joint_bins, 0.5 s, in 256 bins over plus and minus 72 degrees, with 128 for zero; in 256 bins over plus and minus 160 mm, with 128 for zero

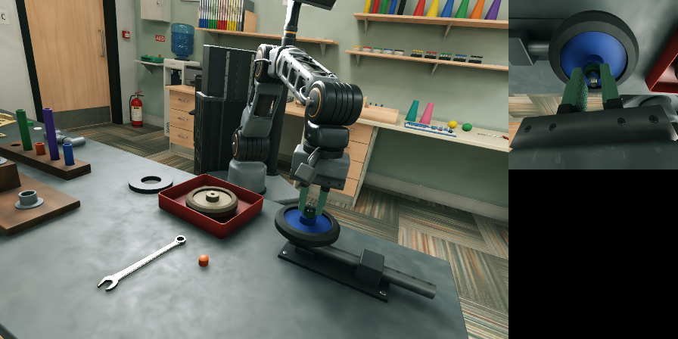R joints 11 22 81 0 77 -150, 540 -94 118, 0 0 -100, -66 -75 0, 21. Torso joints 286. Base. Camera 905 -419 366, -82 43 -38, 42 90 11

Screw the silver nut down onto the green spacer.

128 128 128 128 128 127 0 128 128 128 128
